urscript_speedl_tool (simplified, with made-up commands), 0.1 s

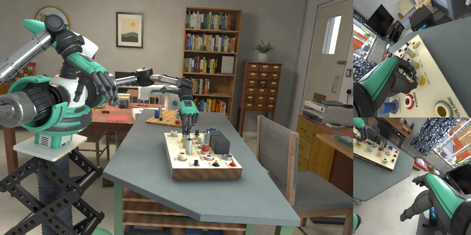R -231 145 753, 1 100 0, 99 -1 -15, 96, tips 15 -12 123, 21 106 124, 4 106 125, -13 107 122, -28 104 102. L 52 332 1100, 1 100 -3, -20 3 98, 17, tips 13 -30 124, 23 -63 125, 5 -62 125, -11 -43 56, -22 -42 51. Base. Camera 433, 1 24 97, 100 -5 0

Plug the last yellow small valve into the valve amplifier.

right: speedl(in_tool([0.000, 0.000, 0.000, 0.00, 0.00, 0.00]), a=5)
right: rq_move(0)
right: set_thumb([0.000, 0.000, 0.000])
right: set_index([0.000, 0.000, 0.000])
right: set_middle([0.000, 0.000, 0.000])
right: set_ring([0.000, 0.000, 0.000])
right: set_little([0.000, 0.000, 0.000])
left: speedl(in_tool([0.002, 0.000, -0.131, -0.04, 0.00, 0.04]), a=5)
left: rq_move(196)
left: set_thumb([0.000, 0.000, 0.000])
left: set_index([0.000, 0.000, 0.000])
left: set_middle([0.000, 0.000, 0.000])
left: set_ring([0.000, 0.000, 0.000])
left: set_little([0.000, 0.000, 0.000])
set_base([0.000, 0.000, 0.00])
